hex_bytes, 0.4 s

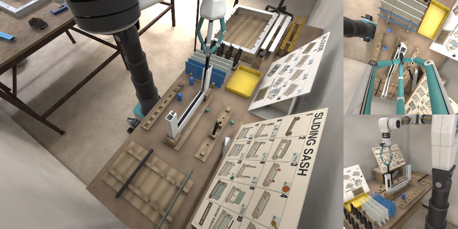R 114 456 553, 2 100 -4, 74 -4 -67, 8, tips 0 -7 200, 11 6 199, -9 5 199. Base. Camera 1590, -6 86 51, 100 7 0

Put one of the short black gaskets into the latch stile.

8117ECAB8800800800FFF800800800800800800800800800800800800
